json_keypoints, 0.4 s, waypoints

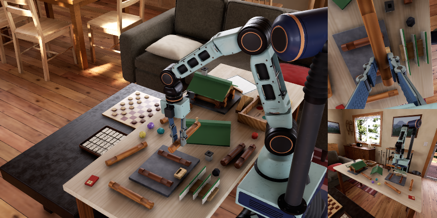R 402 64 161, -10 -1 -99, -99 -3 10, 26. Base. Camera -277 1055 1093, 50 -67 -55, -81 -59 -3
{"arm": {"points": [413.9, 64.9, 280.8, 424.8, 64.6, 159.1, 378.7, 63.3, 163.8]}, "base": [0.0, 0.0, 0.000]}

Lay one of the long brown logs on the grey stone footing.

{"arm": {"points": [414.0, 64.8, 280.9, 420.4, 64.3, 159.7, 383.2, 63.3, 163.5]}, "base": [0.2, 39.0, 0.000]}
